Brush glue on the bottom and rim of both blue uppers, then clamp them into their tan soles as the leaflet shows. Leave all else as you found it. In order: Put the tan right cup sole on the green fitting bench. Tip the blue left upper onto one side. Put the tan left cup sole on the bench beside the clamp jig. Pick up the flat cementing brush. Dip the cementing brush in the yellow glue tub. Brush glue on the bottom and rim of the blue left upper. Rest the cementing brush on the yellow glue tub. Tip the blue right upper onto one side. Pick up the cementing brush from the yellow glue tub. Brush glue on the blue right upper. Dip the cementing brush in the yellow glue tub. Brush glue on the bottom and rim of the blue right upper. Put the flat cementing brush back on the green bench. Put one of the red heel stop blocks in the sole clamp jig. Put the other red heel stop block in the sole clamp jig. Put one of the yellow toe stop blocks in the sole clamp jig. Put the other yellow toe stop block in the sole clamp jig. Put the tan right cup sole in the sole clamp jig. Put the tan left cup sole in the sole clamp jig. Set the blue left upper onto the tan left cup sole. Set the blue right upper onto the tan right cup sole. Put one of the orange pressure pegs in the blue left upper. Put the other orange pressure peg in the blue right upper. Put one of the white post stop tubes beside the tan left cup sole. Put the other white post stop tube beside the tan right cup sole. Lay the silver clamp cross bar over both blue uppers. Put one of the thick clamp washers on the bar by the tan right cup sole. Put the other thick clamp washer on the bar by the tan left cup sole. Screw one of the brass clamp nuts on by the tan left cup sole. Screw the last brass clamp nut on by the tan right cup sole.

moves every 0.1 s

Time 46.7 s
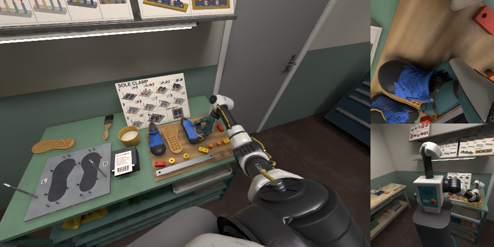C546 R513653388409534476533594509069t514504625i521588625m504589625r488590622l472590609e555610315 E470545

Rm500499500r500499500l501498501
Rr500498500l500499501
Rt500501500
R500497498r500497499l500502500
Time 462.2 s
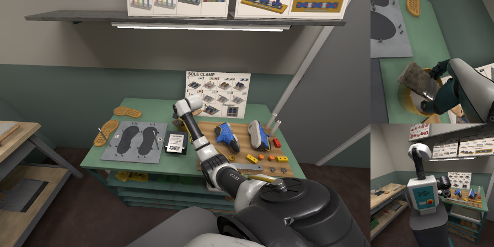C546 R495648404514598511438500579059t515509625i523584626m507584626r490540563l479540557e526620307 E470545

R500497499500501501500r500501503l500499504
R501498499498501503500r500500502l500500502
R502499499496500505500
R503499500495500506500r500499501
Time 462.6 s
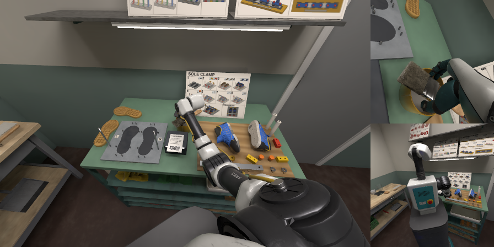C546 R496648404509599507439500579059t515510625i523584626m507584626r490541566l478539559e528620308 E470545

R502498500495500507500
R502498500495500507500
R502498500496500505500
R501498499
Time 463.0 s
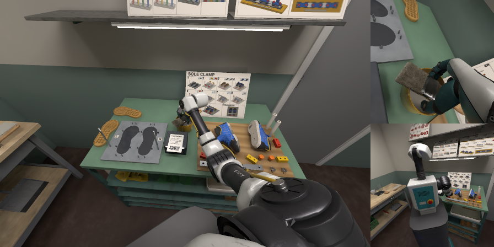C546 R496648404501600501439500579059t515510625i523584626m507584626r490540566l478539559e531618311 E470545

hold
hold
hold
Rt500505500i500496500m500495500
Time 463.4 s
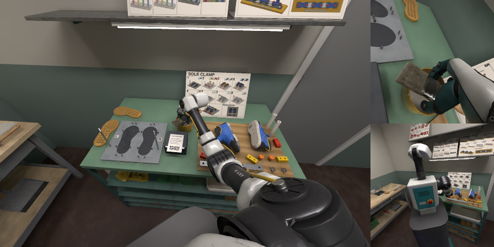C546 R496648404501600501439500579059t515510625i523584626m507584626r490540566l478539559e531618311 E470545

hold
Ri500495500m500495500
Rt500504500i500495500m500494500
Rt500504500i500495500m500494500
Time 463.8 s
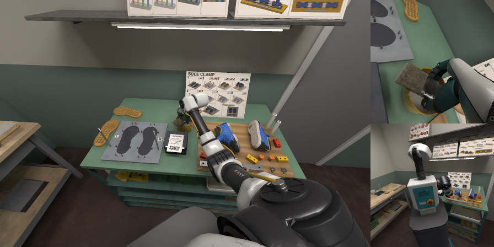C546 R496648404501600501439500579049t515514625i523578626m507578626r490540566l478539559e531618311 E470545

Rt500499500i500495500m500500499
Rt501508499m500496498
Rt502521496i500492498m499491497r500500497l500500498
Rt503532492i499487497m499486496l501500497
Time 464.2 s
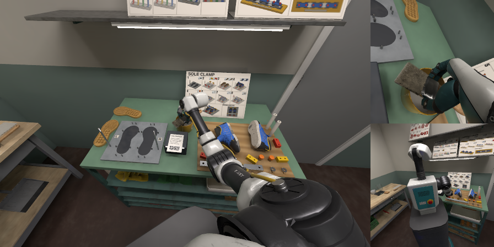C546 R496648404501600501439500579046t515515624i524576625m506576625r490540564l478539558e531618311 E470545

Ri499486497m499485496r500500497
Rt502531492i498484497m500484496r500500497l501501498
Rr500500497l501500498
R500487499r500500497l500500498
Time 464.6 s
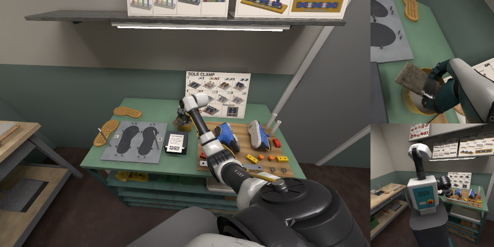C546 R496648404501600500439500579045t515516624i523576625m506576625r490540561l479540555e531618311 E470545

R500474499502499499500i499484497r500500497l500500498
R500469501507497494500
R501475501514495487500r500501497l500501498
R502480503520492481500
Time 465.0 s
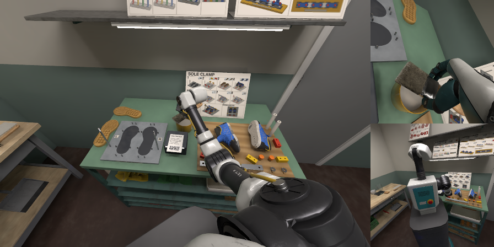C546 R497638406513598515435497576045t515516624i524576625m507576625r490540558l479540553e529618311 E470545

R503481504524490477500
R504481504526490476500r499501499l500501499
R505482504526490476500
R505484504523491478500
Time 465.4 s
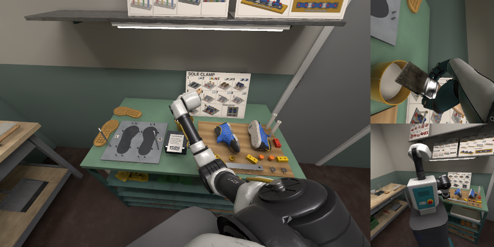C546 R500630410538577551423496564045t515516624i524576625m507576625r490541557l478542552e524623304 E470545

R504486504520492480500r500502499l500500499
R503489502515494485500
R502491501511496490500
R501494500506497494500
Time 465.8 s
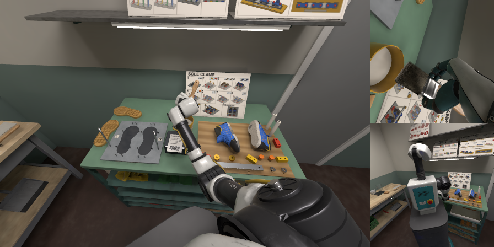C546 R502625412547557568418500557045t515516624i524576625m507576625r490543556l478541551e523626299 E470545

hold
hold
hold
hold
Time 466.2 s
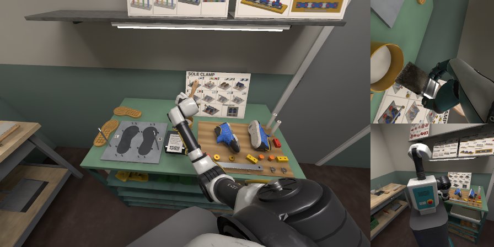C546 R502625412546556568417500556045t515516624i524576625m507576625r490543556l478541551e523626298 E470545

hold
R500498499
hold
R500498499501500500500
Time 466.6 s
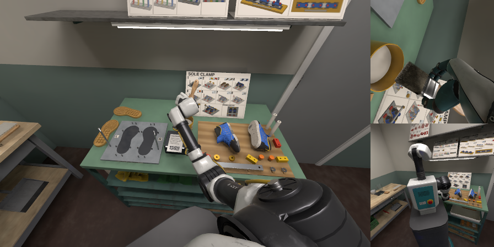C546 R502625412546556568417500556045t515516624i524576625m507576625r490543556l478541551e523626298 E470545

hold
hold
R499509497
R497521496
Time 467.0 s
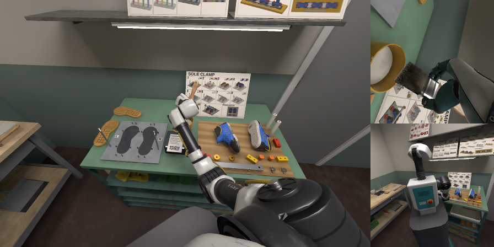C546 R502628412547556568417500556045t515516624i524576625m507576625r490543556l478541551e523627297 E470545

R496528495499500500500
R496527495
R497526495
R497523495
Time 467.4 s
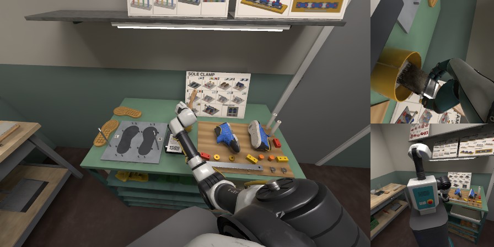C546 R501640410547557568417500556045t515516624i524576625m507576625r490543556l478541551e523629293 E470545

R498520496
R498518497
R500511499
R502502502
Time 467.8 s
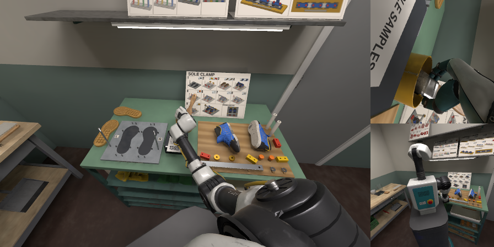C546 R500647410547557568417501556045t515516624i524576625m507576625r490543556l478541551e524630291 E470545

R503498504
R503497504
Rt501530492
hold
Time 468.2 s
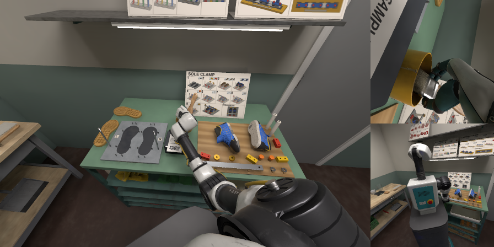C546 R502647412547557568417500556045t515516624i524576625m507576625r490543556l478541551e524629293 E470545

R500498498
hold
hold
R499490499
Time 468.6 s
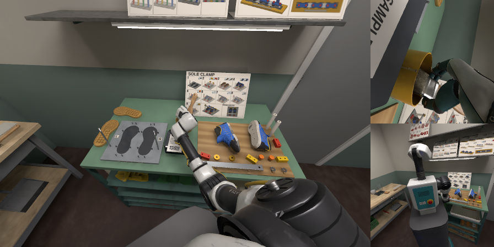C546 R502647411547557568417500556045t515516624i524576625m507576625r490543556l478541551e524629293 E470545

R499481499
R499475498
R499474498
R500469499
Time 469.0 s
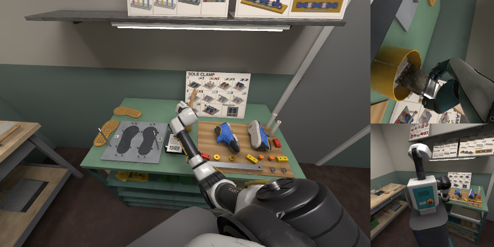C546 R501637411546557568417500556045t515516624i524576625m507576625r490543556l478541551e524629294 E470545

R502466500500502500500
R512469500499507500500
R523476500498515500500
R535486497497524501500
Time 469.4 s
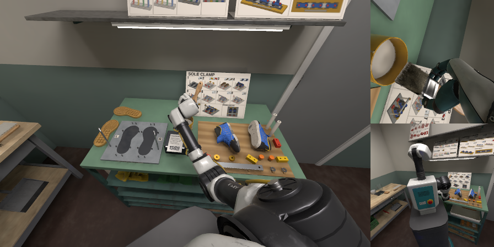C546 R509626412556558559426501568045t515516624i524576625m507576625r490543556l478541551e524626298 E470545

R542498491497530502500
R544510481498532504500
R546516474498531506500
R553511478497527506500
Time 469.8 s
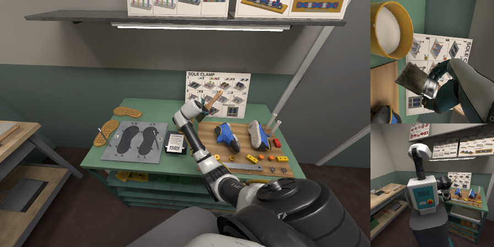C546 R528631403571565529462501592045t515516624i524576625m507576625r490543556l478541551e528627299 E470545

R560502487497524506500
R564493495497522505500
R564488499497520504500
R564485499498520504500
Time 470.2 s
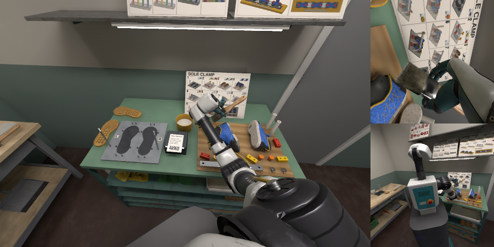C546 R555629400571571504491503600045t515516624i524576625m507576625r490543556l478541551e544623304 E470545

R564487497500520503500
R562496493501521501500
R557507490501520499500
R542515489502516497500
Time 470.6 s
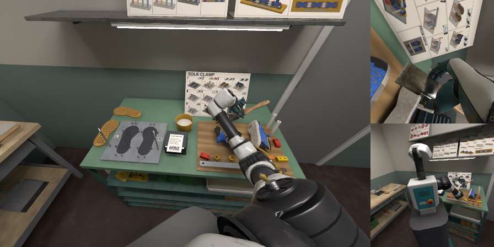C546 R579630397568572485520502598045t514516624i524576625m507576625r490543556l478541551e560615307 E470545

R527517490502510497500t503531492
R512511493501505498500
hold
hold
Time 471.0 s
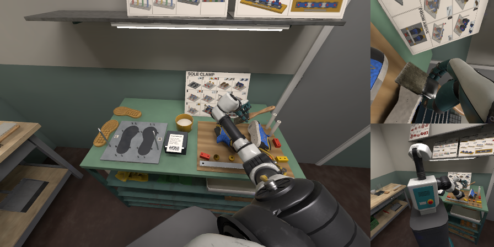C546 R584634395568571481527500596045t515516624i524576625m507576625r490543556l478541551e563615305 E470545

R499499499
hold
R496499499
R490500498
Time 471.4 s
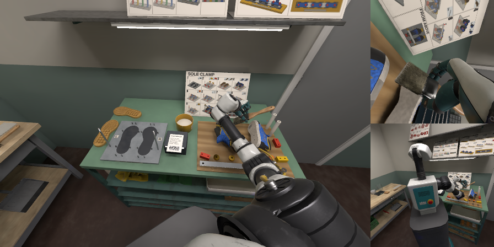C546 R583635395568571481527500596045t515516624i524576625m507576625r490543556l478541551e563616305 E470545

R485501496501501500500
R485501495
R489501492
R496500488
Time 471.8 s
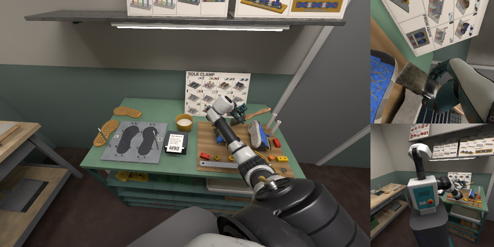C546 R579636393568571481528499596045t515516624i524576625m507576625r490543556l478541551e560618304 E470545

R500501485
R502500484
R502500484
R501499485
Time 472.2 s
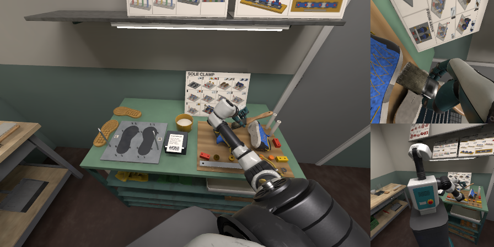C546 R580637387568571481528499596045t515516624i524576625m507576625r490543556l478541551e564619299 E470545

R501500485
R501501485
R502500485
R502499485
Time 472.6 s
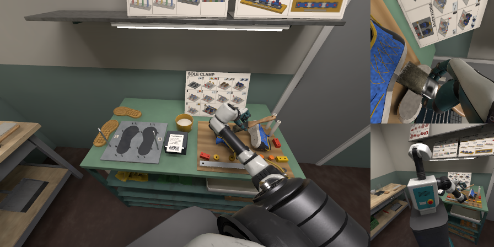C546 R581638381568571481528499596045t516516624i524576625m507576625r490543556l478541551e570619295 E470545

R501498485
R501498485
R501498485
R500498485
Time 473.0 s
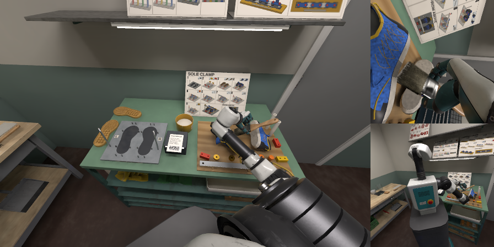C546 R581638375568571481528499596045t516516624i524576625m507576625r490543556l478541551e575618291 E470545

R505501490
R514505500
R517514512
R514524522
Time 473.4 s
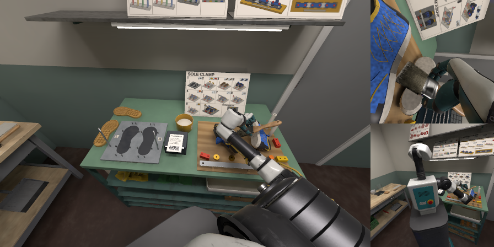C546 R587642377568571481528499596045t516516624i524576625m507576625r490543556l478541551e580616290 E470545

R503525521
R491514511
R486504500
R489500493
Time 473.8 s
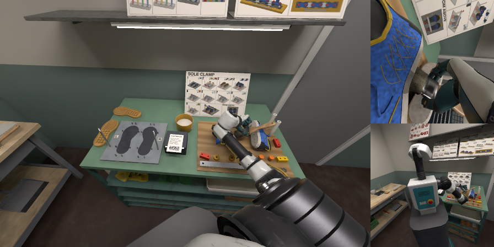C546 R584648380568571481528499596045t516516624i524576625m507576625r490543556l478541551e572620291 E470545

R495500488
R499500486
R501501486
R501501486
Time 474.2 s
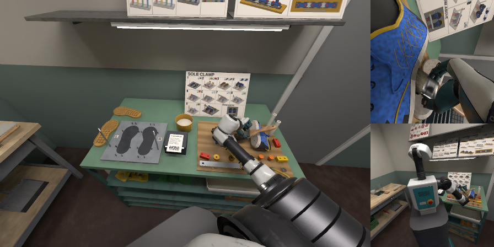C546 R584649375568571481528499596045t516516624i524576625m507576625r490543556l478541551e574620288 E470545

R501501486
R501500485
R501500485
R501499485
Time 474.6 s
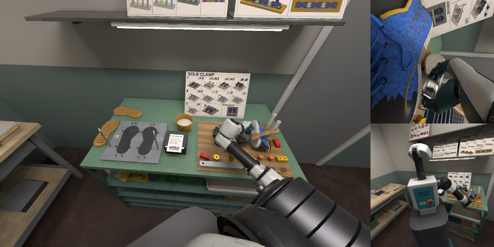C546 R585650369568571481528499596045t516516624i524576625m507576625r490543556l478541551e579619283 E470545

R500499486
R499498486
R499498487
R498498487t501531492
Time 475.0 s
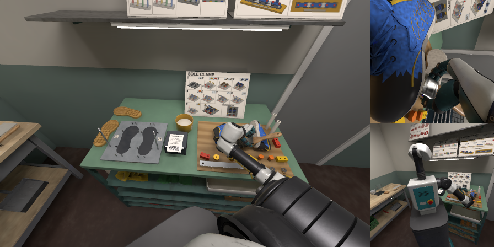C546 R585650364568571481528499596045t516516624i524576625m507576625r490543556l478541551e584617280 E470545

R497497488
R496496488
R495495489
R495494490
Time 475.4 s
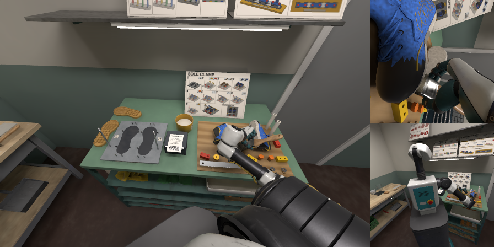C546 R584649359568571481528499596045t515516624i524576625m507576625r490543556l478541551e586616277 E470545

R494493491
R494491492
R494491493
R494489494
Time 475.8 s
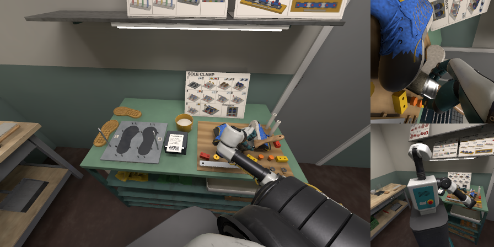C546 R582646356568571481528499596045t514516624i524576625m507576625r490543556l478541551e588615276 E470545

R494488495
R494488497
R495488500
R495487503
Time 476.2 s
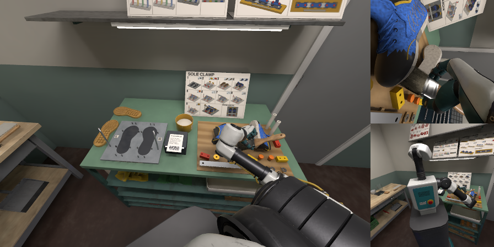C546 R581641355568571481528499596045t514516624i524576625m507576625r490543556l478541551e589614277 E470545

R495487505
R496488506
R497489506
R496489507
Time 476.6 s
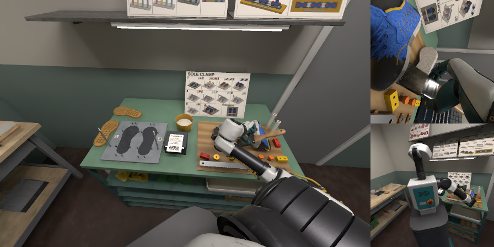C546 R580637357568571481528499596045t514516624i524576625m507576625r490543556l478541551e588613280 E470545

R497490508
R498492510
R500492510
R502492510
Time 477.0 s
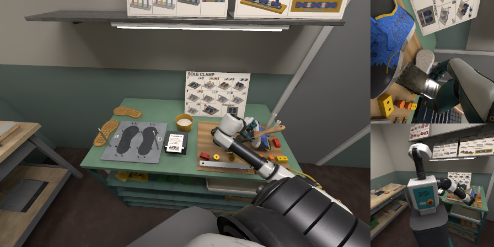C546 R580634361568571481528499596045t514516624i524576625m507576625r490543556l478541551e586613283 E470545

R508490508501500499500
R515487505
R514487502
R507492500
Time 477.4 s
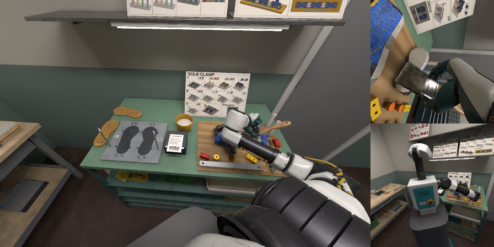C546 R585630363569570482528498596045t514516624i524576625m507576625r490543556l478541551e596600287 E470545

hold
Rt504531492m499485496
R497498500
hold
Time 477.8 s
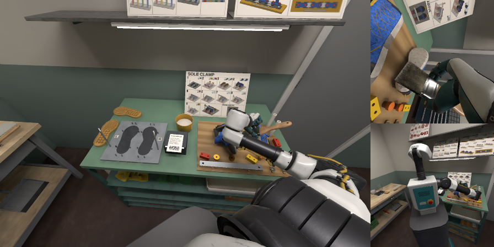C546 R585630363569570482528498596045t516516624i524576625m506576625r490543556l478541551e598597288 E470545

hold
R498499501
hold
hold
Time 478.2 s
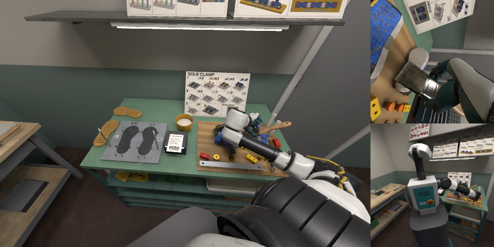C546 R585630363568571482528498596045t516516624i524576625m506576625r490543556l478541551e597599288 E470545

hold
R500504510500500501500
R501511521
R501518532t501531492i498484496m500485496
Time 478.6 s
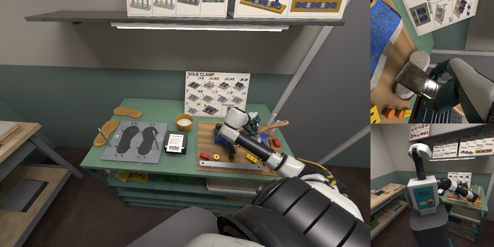C546 R586633369567571481528499596045t516516624i524576625m506576625r490543556l478541551e592605288 E470545

R501522539500499500500
R501524542499499499500
R500524540
R499519532
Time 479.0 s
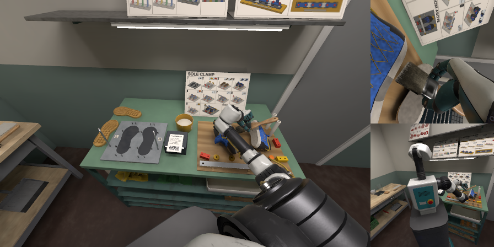C546 R586644385568571480528501596045t515516624i523576625m507576626r490543556l478541551e572617295 E470545

R499513523500499499500
R500506512
hold
hold
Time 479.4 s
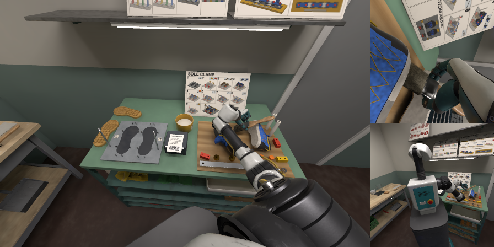C546 R587647390568570480527501596045t515516624i523576625m507576626r490543556l478541551e566619299 E470545

hold
hold
hold
R500497499
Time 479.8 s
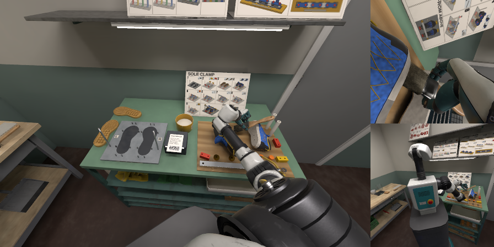C546 R587647390568570480527500596045t515516624i523576625m507576626r490543556l478541551e566619299 E470545

hold
hold
hold
R493499499
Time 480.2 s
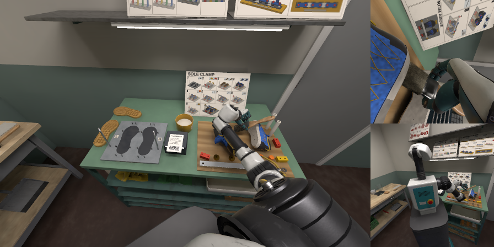C546 R587646390568570480527500596045t515516624i523576625m507576626r490543556l478541551e566619299 E470545

R487501499501501499500
R484502500
R486502501500501498500
R490500505
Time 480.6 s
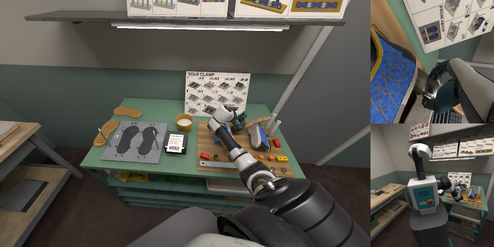C546 R581648391569569480529499596045t514516624i523576625m507576626r490543556l478541551e560621300 E470545

R495499509
R497498511
R498497511
R497495510
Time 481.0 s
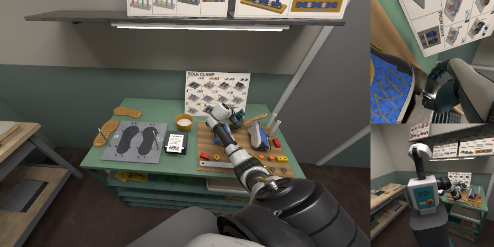C546 R580648396569569480529500596045t514516624i523576625m507576626r490543556l478541551e555620303 E470545

R496495509
R495493509
R497492508
R503492506
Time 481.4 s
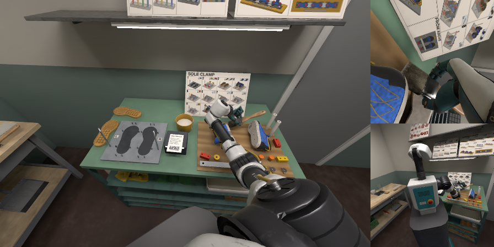C546 R579646400569569480529499596045t514516624i523576625m507576626r490543556l478541551e552618307 E470545

R509491501
R509485485
R504478469
R497477465
